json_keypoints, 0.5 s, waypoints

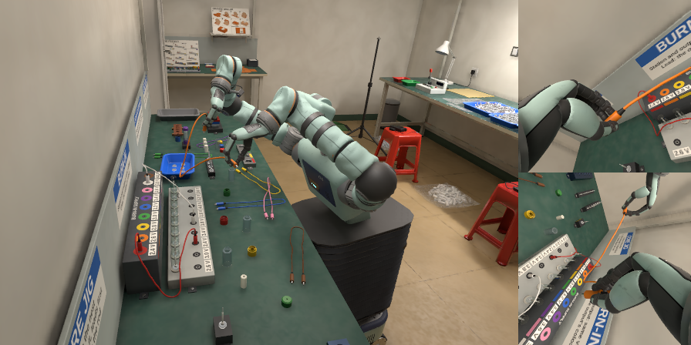R 561 -106 372, 48 -13 -86, 27 96 0, 4, tips 13 28 104, 20 43 106, 5 46 105. L 575 188 368, 30 0 -96, -95 -13 -29, 7, tips 13 -29 104, 20 -49 105, 6 -49 105. Base. Camera 861 951 747, -38 -81 -45, -91 40 5
{"right": {"points": [503.2, -90.3, 476.0, 558.1, -117.6, 372.2, 564.4, -94.8, 372.2], "thumb": [12.5, 28.1, 104.3], "index": [19.8, 42.8, 105.8], "middle": [5.1, 45.9, 105.4]}, "left": {"points": [539.7, 187.6, 482.3, 562.3, 186.3, 363.7, 588.0, 190.0, 371.7], "thumb": [12.7, -29.2, 104.1], "index": [19.6, -48.7, 105.2], "middle": [5.6, -49.1, 104.8]}, "base": [0.0, 0.0, 0.000]}

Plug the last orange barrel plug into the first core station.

{"right": {"points": [502.8, -89.8, 476.3, 558.2, -115.3, 372.5, 563.6, -96.0, 372.5], "thumb": [13.8, 42.9, 99.3], "index": [19.1, 39.2, 103.8], "middle": [4.6, 37.8, 101.4]}, "left": {"points": [539.5, 188.0, 482.4, 565.5, 187.2, 364.9, 584.4, 189.9, 370.7], "thumb": [13.3, -43.2, 99.1], "index": [18.2, -40.7, 102.2], "middle": [4.6, -43.1, 102.8]}, "base": [6.3, 123.8, 0.051]}
